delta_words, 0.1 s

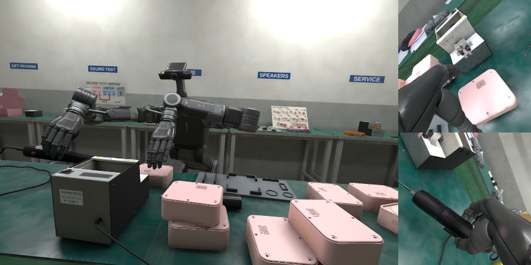R -446 195 606, -28 94 -18, 30 -9 -95, 40, tips 14 21 125, 21 75 126, 4 75 126, -13 74 122, -28 70 109. L -133 217 643, 0 100 0, 14 0 99, 96, tips 15 22 118, 21 -115 119, 4 -116 120, -13 -116 117, -29 -113 96. Base. Camera 303, 1 17 98, 100 -5 0

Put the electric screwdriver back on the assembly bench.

R left 2 down 39 tipaway 5 cw 4 tipright 7 close 15t500521495i500487498m500494498r500497500l500500500 L right 0 tipaway 0t500499500i500501500m500500500r500500500l500499499 B500500500
